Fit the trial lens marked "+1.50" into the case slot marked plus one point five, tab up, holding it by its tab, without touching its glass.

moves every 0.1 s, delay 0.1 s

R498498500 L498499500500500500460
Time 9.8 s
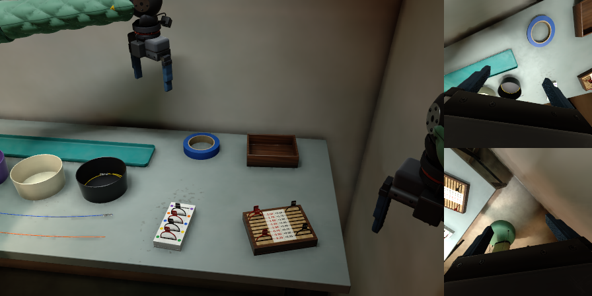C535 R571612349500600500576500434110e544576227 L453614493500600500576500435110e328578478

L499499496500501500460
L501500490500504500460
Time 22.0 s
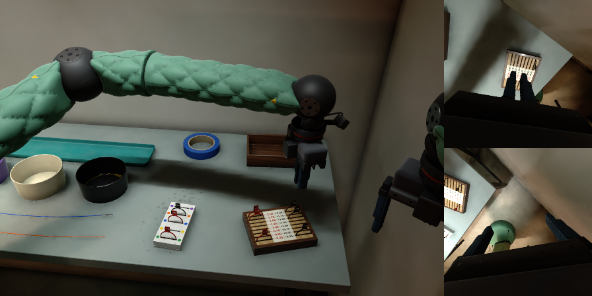C535 R571612349500600500576500434110e544576227 L543642421500600500518500402010e419587449

done
